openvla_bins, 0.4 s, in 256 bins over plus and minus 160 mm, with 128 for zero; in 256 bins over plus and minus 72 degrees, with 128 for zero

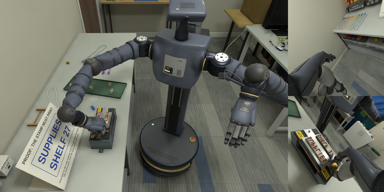R -224 183 938, -1 75 66, 93 -24 29, 20, tips 15 29 124, 24 65 125, 6 64 126, -10 40 66, -22 39 59. L 325 128 713, 0 74 67, 44 -61 66, 96, tips 15 12 123, 21 -106 124, 4 -106 125, -12 -107 122, -28 -104 102. Base. Camera 1690, 0 -74 -67

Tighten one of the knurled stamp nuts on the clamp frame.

128 128 128 128 159 157 3 130 149 119 127 119 124 127 119 123 128 128 126 129 128 126 128 128 128 128 128 128 255 128 128 128 128 128 128 128 128 128 128 128 128 128 128 128 128 128 128
